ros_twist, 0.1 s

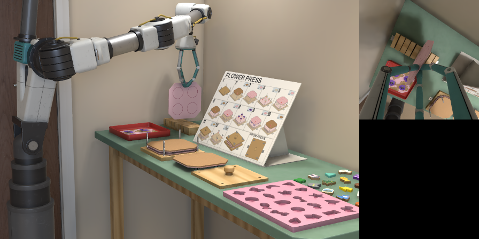R 683 97 194, 0 0 -100, -1 -100 0, 0, tips 0 -6 199, 5 4 199, -4 4 199. Base. Camera -489 -1997 518, 47 86 -19, 88 -48 0

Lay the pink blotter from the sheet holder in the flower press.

twist: {linear: {x: -0.148, y: -0.048, z: 0.018}, angular: {x: 0.13, y: 0.02, z: 0.00}}
gripper: {position: 0.010}
thumb: {thumb_x: 0.000, thumb_y: 0.000, thumb_z: 0.000}
index: {index_x: 0.000, index_y: 0.000, index_z: 0.000}
middle: {middle_x: 0.000, middle_y: 0.000, middle_z: 0.000}
cmd_vel: {linear: {x: 0.000, y: 0.000}, angular: {z: 0.00}}
